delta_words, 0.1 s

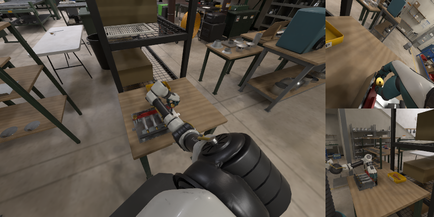R 69 610 600, 0 100 0, 91 0 42, 17, tips 11 31 124, 24 61 126, 5 65 125, -10 41 58, -21 40 53. Base. Head -42 47. Camera 682, 0 73 68, 100 0 0

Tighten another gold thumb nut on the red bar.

R near 1 cw 9 close 15t508531487i496482493m500482492r500500498l500501499 B500500500
